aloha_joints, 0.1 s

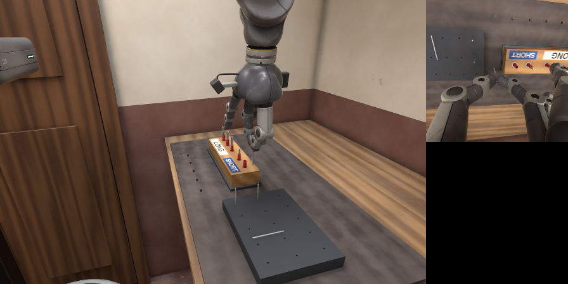R joints 25 50 17 95 -22 44 -106, 629 -91 169, 1 12 -99, 3 99 12, 0, tips 0 -13 175, 30 100 174, 0 9 177, -30 105 173. Torso joints 924. Camera 399 -584 397, 24 89 -40, 96 -27 -3
[0.442, 0.873, 0.303, 1.660, -0.379, 0.770, -1.842, 0.00, 0.000, -0.013, 0.175, 0.030, 0.100, 0.174, 0.000, 0.009, 0.177, -0.030, 0.105, 0.173, 0.924]

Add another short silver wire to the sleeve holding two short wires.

[0.352, 0.876, 0.301, 1.670, -0.370, 0.743, -1.747, 0.00, 0.000, -0.007, 0.173, 0.030, 0.096, 0.176, 0.000, 0.000, 0.174, -0.030, 0.108, 0.170, 0.924]
